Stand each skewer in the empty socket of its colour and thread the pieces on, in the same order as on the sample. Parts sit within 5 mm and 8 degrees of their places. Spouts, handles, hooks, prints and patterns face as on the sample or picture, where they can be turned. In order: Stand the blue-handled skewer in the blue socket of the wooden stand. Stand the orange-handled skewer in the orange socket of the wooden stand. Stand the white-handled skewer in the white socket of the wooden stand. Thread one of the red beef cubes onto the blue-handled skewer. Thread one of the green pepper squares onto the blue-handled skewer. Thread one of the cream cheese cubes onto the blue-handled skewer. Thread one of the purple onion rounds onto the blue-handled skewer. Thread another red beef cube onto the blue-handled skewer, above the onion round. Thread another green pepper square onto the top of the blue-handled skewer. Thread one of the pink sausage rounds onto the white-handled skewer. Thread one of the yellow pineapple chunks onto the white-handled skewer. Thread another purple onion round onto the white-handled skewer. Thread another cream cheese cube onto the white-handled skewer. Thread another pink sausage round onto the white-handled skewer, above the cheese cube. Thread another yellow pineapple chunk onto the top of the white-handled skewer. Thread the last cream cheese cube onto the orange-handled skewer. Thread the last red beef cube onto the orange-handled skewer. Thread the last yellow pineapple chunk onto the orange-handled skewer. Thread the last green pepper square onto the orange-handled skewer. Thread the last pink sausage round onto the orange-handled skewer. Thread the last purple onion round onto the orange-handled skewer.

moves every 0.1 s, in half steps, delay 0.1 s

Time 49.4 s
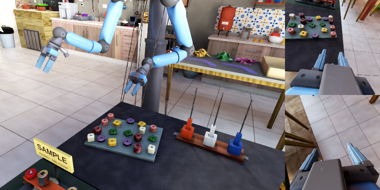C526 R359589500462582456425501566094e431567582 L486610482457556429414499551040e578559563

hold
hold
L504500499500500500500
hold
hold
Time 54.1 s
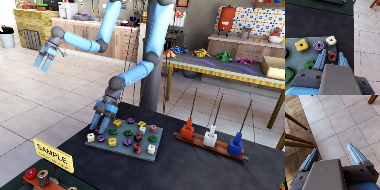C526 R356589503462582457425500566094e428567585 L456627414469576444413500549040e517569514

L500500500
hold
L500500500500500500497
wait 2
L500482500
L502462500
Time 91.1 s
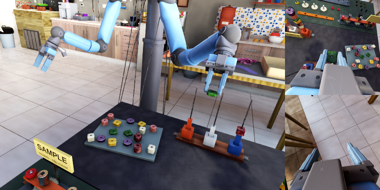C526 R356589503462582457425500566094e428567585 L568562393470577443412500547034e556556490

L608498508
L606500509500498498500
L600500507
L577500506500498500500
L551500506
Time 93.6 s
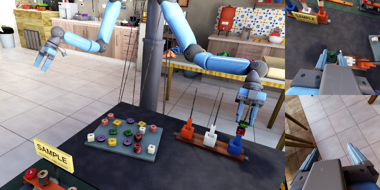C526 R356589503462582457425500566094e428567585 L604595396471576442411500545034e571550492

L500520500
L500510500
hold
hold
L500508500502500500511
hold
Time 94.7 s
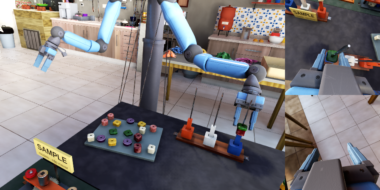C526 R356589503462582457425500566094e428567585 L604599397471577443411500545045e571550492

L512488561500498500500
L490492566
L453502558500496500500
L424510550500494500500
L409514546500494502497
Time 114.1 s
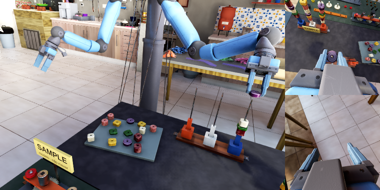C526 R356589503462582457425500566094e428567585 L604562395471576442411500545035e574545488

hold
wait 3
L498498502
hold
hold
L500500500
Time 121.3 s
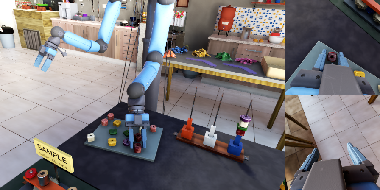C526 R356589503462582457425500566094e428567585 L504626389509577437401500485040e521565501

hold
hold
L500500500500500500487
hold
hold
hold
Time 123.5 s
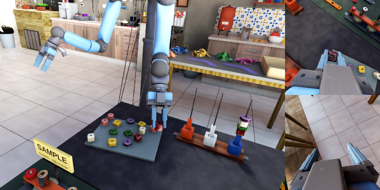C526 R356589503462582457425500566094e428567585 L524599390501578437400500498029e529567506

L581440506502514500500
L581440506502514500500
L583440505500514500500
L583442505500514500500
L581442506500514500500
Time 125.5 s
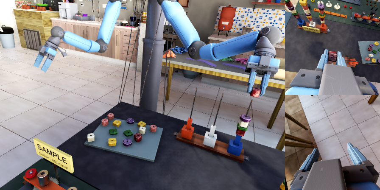C526 R356589503462582457425500566094e428567585 L604561396471577443411500545029e574545488

L500512500
L502524500
L500528502
L500530502
L500542500
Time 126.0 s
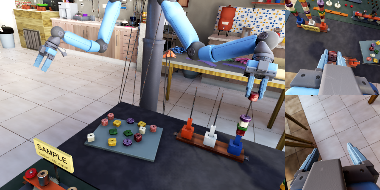C526 R356589503462582457425500566094e428567585 L604566396471577442411500545029e573546488

L500558500
L500572500
L500572500
L500558500
L500542500
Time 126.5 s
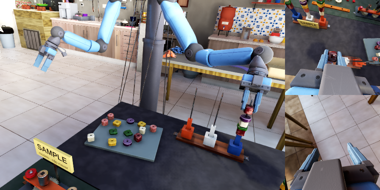C526 R356589503462582457425500566094e428567585 L604581396471576442411500545029e572549491

L500522500
hold
L500508500
hold
L500508500502500500518
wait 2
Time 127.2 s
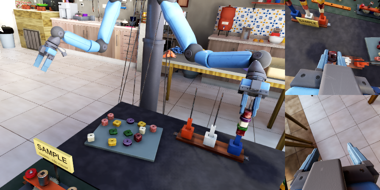C526 R356589503462582457425500566094e428567585 L604584396471576442411500545029e571549491

hold
hold
hold
L500498502
L508492515
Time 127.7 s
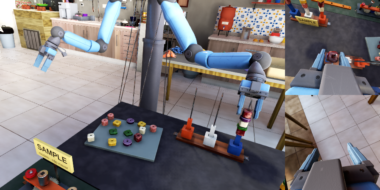C526 R356589503462582457425500566094e428567585 L604585396471577443411500545047e571550491

L514490532
L515490553500498500500
L504494566500496500500
L474504562502492500500
L438516550502486500500
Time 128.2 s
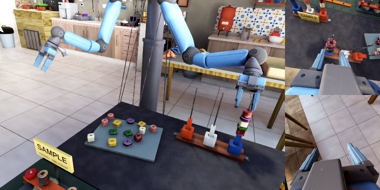C526 R356589503462582457425500566094e428567585 L606583408473577442409500542047e570555498

L415526545504484499500
L409528544504484499500
L409528544502484500500
L409530546502482500500
L409530544502482500500
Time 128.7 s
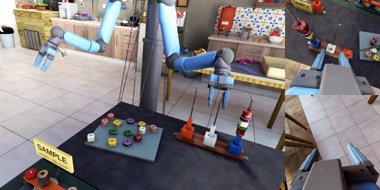C526 R356589503462582457425500566094e428567585 L583591421483579441404500528047e550569515

L409528542502484500500
L405528532502484500500
L402528523500484500500
L398526509500484500500
L399526499500484502500
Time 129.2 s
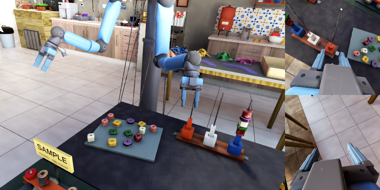C526 R356589503462582457425500566094e428567585 L557598430494580440401501512047e534574535

L400524489500486502500
L399522483500486500500
L398522479498486500500
L398524479498486500500
L398522479498486500500
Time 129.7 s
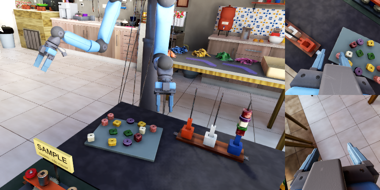C526 R356589503462582457425500566094e428567585 L529605426503579439400501497047e532574541

L398520479498488502500
L400522478498488502500
L400522478498486500500
L399522481498486500500
L399520481498486500500
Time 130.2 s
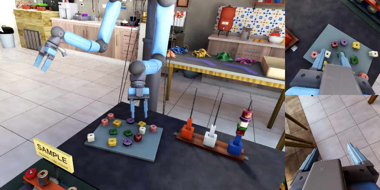C526 R356589503462582457425500566094e428567585 L501611421511578438401501484047e528573531

L403520480498486502500
L409518481498488502500
L430514487498492500500
L453510492498494500500
L477504497
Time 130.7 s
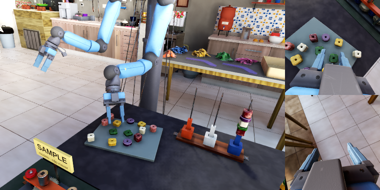C526 R356589503462582457425500566094e428567585 L477616416518577438404501473047e516570517

L494500499
hold
hold
L502514500
L502528500
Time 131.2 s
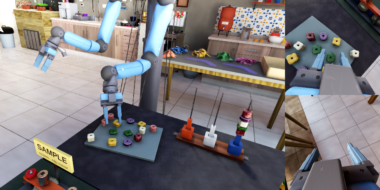C526 R356589503462582457425500566094e428567585 L476617416518577438404500472047e514569516

L500538500
L500542500
L500536502
L500524502
L500512500
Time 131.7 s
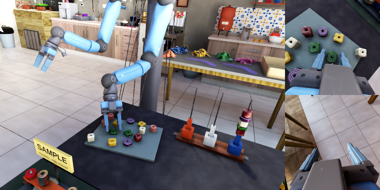C526 R356589503462582457425500566094e428567585 L476627416518577438404500472047e513568515

hold
hold
L500498502500498500485
hold
hold
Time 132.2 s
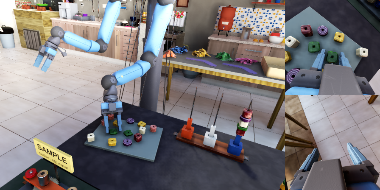C526 R356589503462582457425500566094e428567585 L476628416518577438404500472047e513568515

hold
hold
hold
hold
hold
L500482500
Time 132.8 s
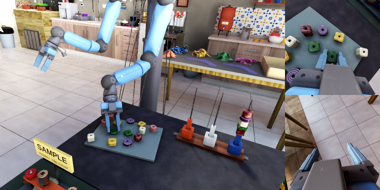C526 R356589503462582457425500566094e428567585 L476628416518577438404500472034e513568515

L502462500
L514438498500502500500
L528422496502506500500
L553424491502510502500
L575436488502512502500
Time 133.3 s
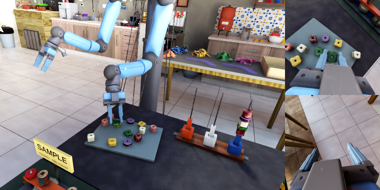C526 R356589503462582457425500566094e428567585 L480613415516577438403500475034e515569517

L587444487502512500500
L589448487502514500500
L591452486502514500500
L589450487502514500500
L589450487502514498500
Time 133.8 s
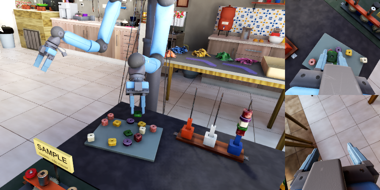C526 R356589503462582457425500566094e428567585 L504598411507579439401500488034e525572521

L589450487502514498500
L589450487502516500500
L589450487502516500500
L589450487500514500500
L589450487500514500500
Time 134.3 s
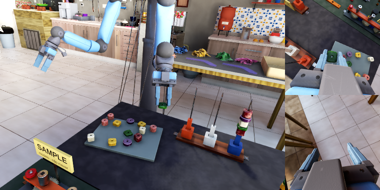C526 R356589503462582457425500566094e428567585 L528584408498580439400500503034e531571517

L589450487500514500500
L589450487500514500500
L589450487500514500500
L589450487500514500500
L591452486500514500500
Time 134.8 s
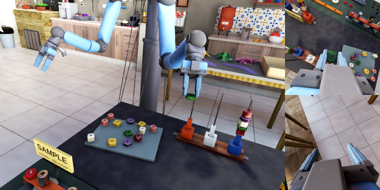C526 R356589503462582457425500566094e428567585 L553571404490580440401500517034e540567506

L593456486498516500500
L595466486498516500500
L599476487498516500500
L601486487498516500500
L601494485496516501500
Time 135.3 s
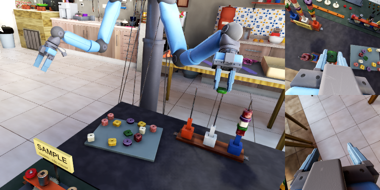C526 R356589503462582457425500566094e428567585 L579562399480579442405499532034e556558494

L597500486496516501500
L591502488496514501500
L569502491498510500500
L546502494498506498500
L522500497
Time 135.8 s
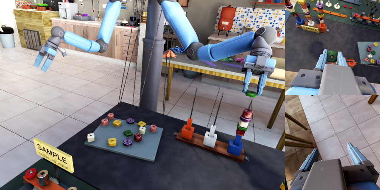C526 R356589503462582457425500566094e428567585 L602562396471577443410499544034e572547488

hold
L498498500500500500500
hold
L500502500
L500510500
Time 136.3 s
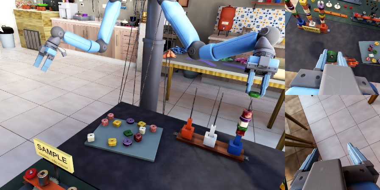C526 R356589503462582457425500566094e428567585 L604562396471577442411500545034e574545488

L500520500
L500522500
L500524500
L500528502
L500534502
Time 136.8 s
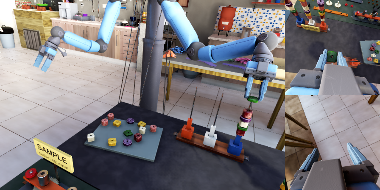C526 R356589503462582457425500566094e428567585 L604567395471576442411500545034e573546489

L500544500
L500550500
L500544500
L500532500
L500520500
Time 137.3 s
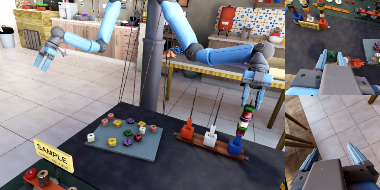C526 R356589503462582457425500566094e428567585 L604577396471576442411500545034e572548490

hold
hold
hold
L500508498502500502511
hold
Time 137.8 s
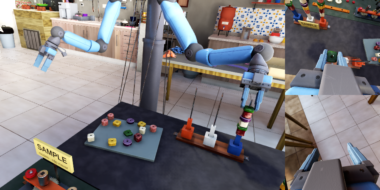C526 R356589503462582457425500566094e428567585 L604577396471576442411501545034e572549491

hold
hold
L501498504
L506494517
L514492532
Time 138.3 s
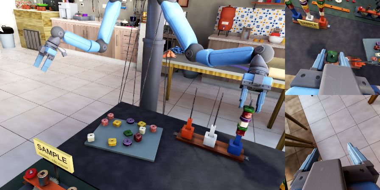C526 R356589503462582457425500566094e428567585 L604578396471577443411500545045e572549491

L521490554
L517492570500502500497
L491504572
L460520562500504500500
L431534547500506500500
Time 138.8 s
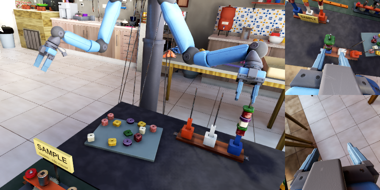C526 R356589503462582457425500566094e428567585 L605578412471577443411500545043e571555500

L416540537500506500500
L412544534500506500500
L412544534500506500500
L412544534500506500500
L412544534502506502500
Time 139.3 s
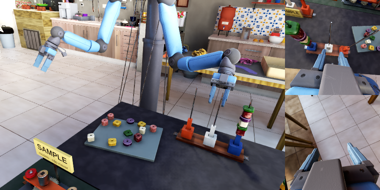C526 R356589503462582457425500566094e428567585 L582589423468577444414501550042e554567513

L412544534500506502500
L411542532500506500500
L411542526500506500500
L408542520500506500500
L407542510500506500500
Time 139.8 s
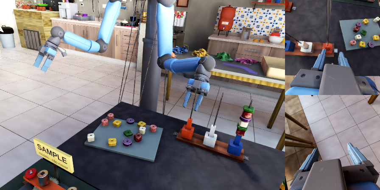C526 R356589503462582457425500566094e428567585 L558601431465577447416500555042e539573528

L407540500
L408536488500504502500
L406534478500506502500
L410532471
L418528470498504500500
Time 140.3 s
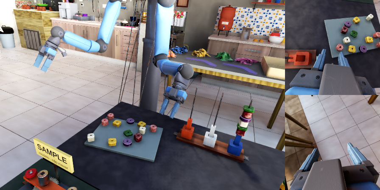C526 R356589503462582457425500566094e428567585 L532612429463577448419500558042e533574536

L438520476
L460512483
L481504490
L496500497
hold
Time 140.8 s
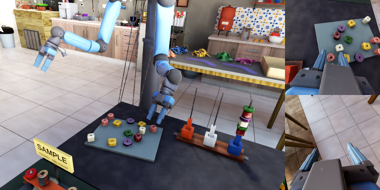C526 R356589503462582457425500566094e428567585 L519616424462577448420500560042e533574534

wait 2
L500514500
L500528500
L500538500
L500542502
L500536502
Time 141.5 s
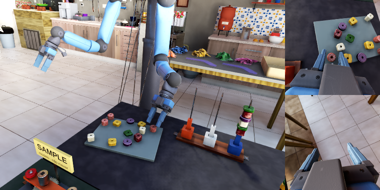C526 R356589503462582457425500566094e428567585 L519621424462577448420500560042e533574534

L500524500
L502510500
hold
L500500500
L500500500502500500484
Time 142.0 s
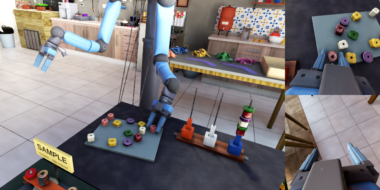C526 R356589503462582457425500566094e428567585 L520627424462576448420500560042e533574534

hold
hold
hold
hold
hold
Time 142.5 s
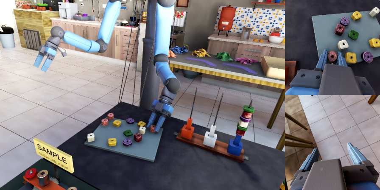C526 R356589503462582457425500566094e428567585 L520627424462577449420500560031e533574533

hold
hold
L500484500
L500464500
L500438500
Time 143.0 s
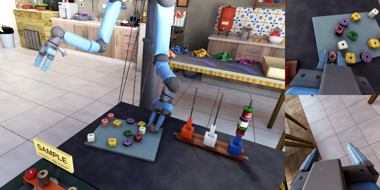C526 R356589503462582457425500566094e428567585 L520625424462577449420500560029e533574533

L502416500
L508402497
L513400494
L523402489500498500500
L530404482
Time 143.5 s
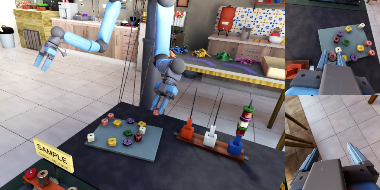C526 R356589503462582457425500566094e428567585 L522601423462577449419500559029e533574531

L540408479500496500500
L547414476
L553416475500496500500
L559420472500494500500
L567426473500494500500
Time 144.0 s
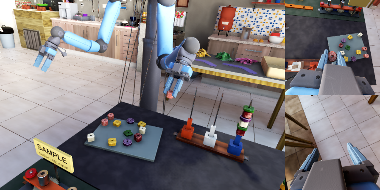C526 R356589503462582457425500566094e428567585 L534576417464577447417500556029e537571517

L573434474500494500500
L584448477500494500500
L592464480500492500500
L599478483500492500500
L601490485500492500500
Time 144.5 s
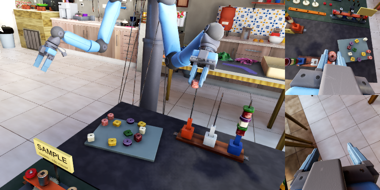C526 R356589503462582457425500566094e428567585 L557562410468577445414500551029e548564502

L599496487500492500500
L592498490500492500500
L568500493498494500500
L544500496
L522500497
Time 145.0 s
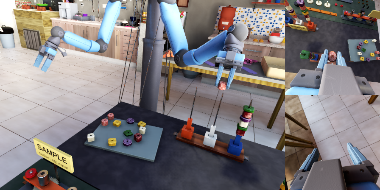C526 R356589503462582457425500566094e428567585 L580562407470576443411499546029e559559498

hold
L500498500500498498500
hold
hold
L500514500
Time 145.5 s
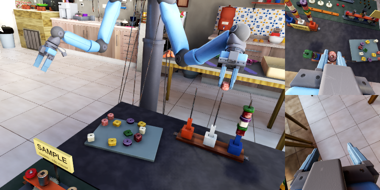C526 R356589503462582457425500566094e428567585 L581561407471577442411500545029e561558497

L500526500
L500528500
L500530500
L500544502
L500564502
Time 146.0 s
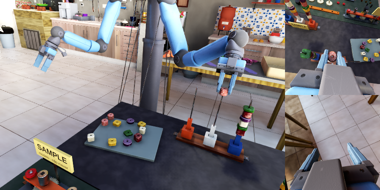C526 R356589503462582457425500566094e428567585 L581568407471576442411501545029e559560499

L500584500
L500596498
L500600500
L500598500
L500592500
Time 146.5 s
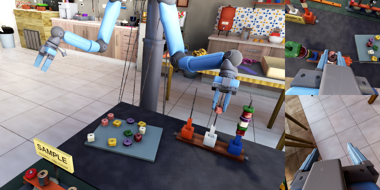C526 R356589503462582457425500566094e428567585 L581589407471576442411501545029e556564505

L500582500
L500562500
L500542500
L500524500
hold
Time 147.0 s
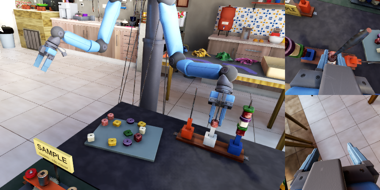C526 R356589503462582457425500566094e428567585 L581604407471576442411500545029e554565507

L500510502
hold
L500510500502500502516
hold
L500510500502500500500
hold
